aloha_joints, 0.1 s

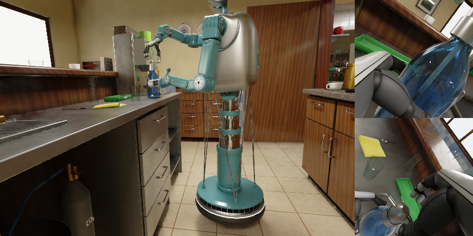R joints 98 11 -80 76 84 -65 13, 529 62 1189, 0 0 -100, 59 81 0, 57, tips 15 11 124, 21 83 125, 4 84 125. L joints 6 10 -22 103 -5 -23 97, 534 75 991, 55 -80 -25, -82 -57 0, 91, tips 15 8 124, 21 -99 126, 5 -96 125. Torso joints 400. Base. Camera -274 1358 1026, 43 -89 -18, -90 -43 -4
[0.104, 0.174, -0.383, 1.791, -0.091, -0.409, 1.689, 0.94, 0.015, 0.008, 0.124, 0.021, -0.099, 0.126, 0.005, -0.096, 0.125, 1.712, 0.185, -1.398, 1.327, 1.466, -1.141, 0.223, 0.59, 0.015, 0.011, 0.124, 0.021, 0.083, 0.125, 0.004, 0.084, 0.125, 0.400, 0.000, 0.000, 0.000]

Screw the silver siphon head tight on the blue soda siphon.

[0.103, 0.171, -0.382, 1.790, -0.096, -0.405, 1.688, 0.78, 0.015, -0.032, 0.125, 0.020, -0.083, 0.128, 0.005, -0.084, 0.125, 1.687, 0.174, -1.421, 1.327, 1.418, -1.113, 0.274, 0.56, 0.015, 0.012, 0.124, 0.021, 0.081, 0.125, 0.004, 0.082, 0.125, 0.400, 0.000, 0.000, 0.000]
